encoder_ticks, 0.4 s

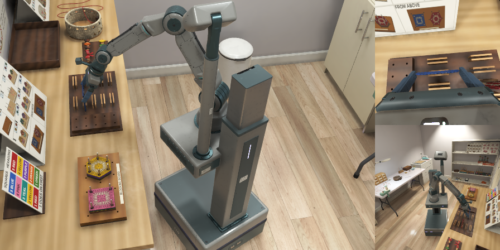R joints -28 25 23 105 1 23 -21, 439 454 90, 20 46 -87, 92 -39 0, 110. Torso joints 389. Base. Camera -1066 977 1458, 56 -42 -71, -56 -82 4
1728,2337,2311,3238,2055,2314,1812,110,389,0,0,2048

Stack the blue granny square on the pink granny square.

1730,2337,2312,3239,2056,2313,1810,85,389,0,0,2048
